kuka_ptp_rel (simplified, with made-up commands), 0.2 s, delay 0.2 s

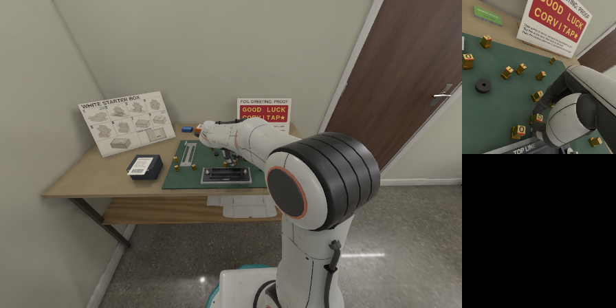R joints -24 10 107 -64 64 72, 624 113 38, 3 -6 -100, 76 -65 6, 2, tips 16 51 176, 24 83 177, 9 64 89, -14 61 80, -31 59 72. Torso joints 313. Base. Head -3 40. Camera 26 153 590, 77 -3 -64, -4 -100 0

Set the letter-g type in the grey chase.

GRIP(6.6)
SET_thumb({thumb_x 0.0, thumb_y -1.4, thumb_z 0.0})
SET_index({index_x -0.9, index_y 2.2, index_z 0.1})
